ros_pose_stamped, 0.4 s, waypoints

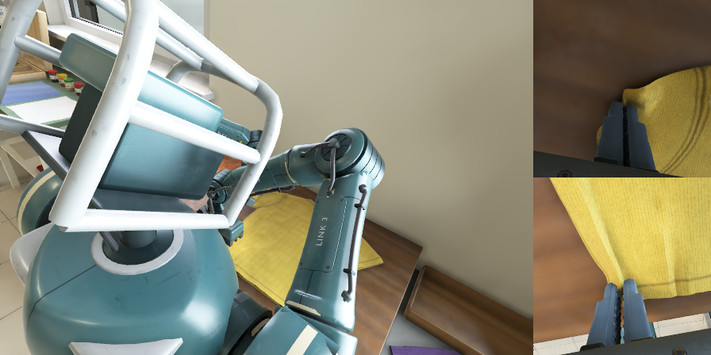R 288 112 14, -1 1 -100, 1 -100 -1, 5. L 570 195 16, 27 1 -96, 2 -100 -1, 2. Base. Camera -99 -248 614, 70 45 -56, 60 -79 12
right_pose: {position: {x: 0.2876, y: 0.1121, z: 0.0144}, orientation: {x: -1.000, y: -0.005, z: 0.003, w: 0.004}}
right_gripper: {position: 0.0051}
left_pose: {position: {x: 0.5699, y: 0.1949, z: 0.0163}, orientation: {x: -0.990, y: -0.009, z: -0.138, w: 0.005}}
left_gripper: {position: 0.0019}
base: {forward: 0.0000, left: 0.0000, turn_left: 0.000}

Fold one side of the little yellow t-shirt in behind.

right_pose: {position: {x: 0.2876, y: 0.1107, z: 0.0165}, orientation: {x: -1.000, y: -0.011, z: 0.006, w: 0.022}}
right_gripper: {position: 0.0068}
left_pose: {position: {x: 0.5696, y: 0.1927, z: 0.0284}, orientation: {x: -0.991, y: -0.003, z: -0.133, w: 0.012}}
left_gripper: {position: 0.0000}
